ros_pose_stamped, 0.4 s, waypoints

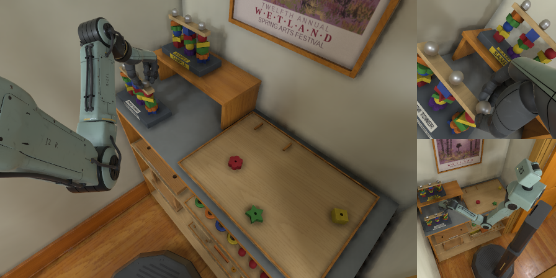R 603 205 179, 2 -1 -100, 99 -13 2, 24, tips 20 35 148, 31 77 150, 8 77 150, -14 52 67. Base. Camera 55 -283 678, 59 25 -76, 39 -92 0
pose: {position: {x: 0.6030, y: 0.2046, z: 0.1787}, orientation: {x: 0.753, y: 0.658, z: 0.003, w: 0.011}}
gripper: {position: 0.0237}
thumb: {thumb_x: 0.0199, thumb_y: 0.0347, thumb_z: 0.1478}
index: {index_x: 0.0307, index_y: 0.0775, index_z: 0.1500}
middle: {middle_x: 0.0075, middle_y: 0.0775, middle_z: 0.1495}
ring: {ring_x: -0.0136, ring_y: 0.0516, ring_z: 0.0675}
base: {forward: 0.0000, left: 0.0000, turn_left: 0.000}

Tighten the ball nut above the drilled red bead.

pose: {position: {x: 0.6033, y: 0.2051, z: 0.1785}, orientation: {x: 0.518, y: 0.855, z: 0.010, w: 0.005}}
gripper: {position: 0.0239}
thumb: {thumb_x: 0.0198, thumb_y: 0.0347, thumb_z: 0.1478}
index: {index_x: 0.0307, index_y: 0.0773, index_z: 0.1499}
middle: {middle_x: 0.0075, middle_y: 0.0769, middle_z: 0.1496}
ring: {ring_x: -0.0136, ring_y: 0.0517, ring_z: 0.0674}
base: {forward: 0.0002, left: 0.0000, turn_left: 0.001}
